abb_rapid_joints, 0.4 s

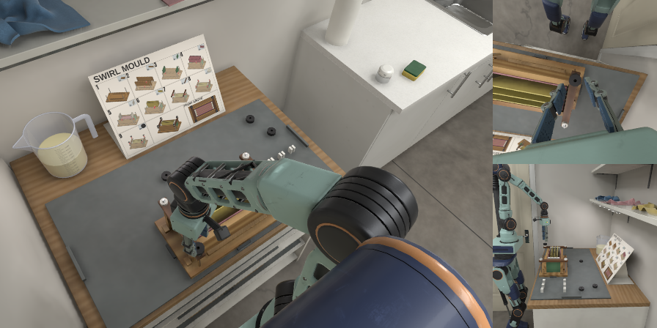R joints -47 -3 -35 136 -3 46 166, 321 53 207, 0 -1 -100, -46 89 -1, 46. Torso joints 448. Base. Camera -1 222 1052, 42 -39 -82, -60 -80 8
MoveAbsJ [-46.6,-3.1,-35.1,136.2,-2.9,46.2,166.3], vmax, fine, tool0;
g_MoveTo 46.3;
Set_torso [447.7];
Set_base [0.0,0.0,0.0];

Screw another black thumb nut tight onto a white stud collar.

MoveAbsJ [-46.5,-3.1,-35.0,136.2,-2.9,46.2,166.2], vmax, fine, tool0;
Set_base [0.0,-9.4,0.0];
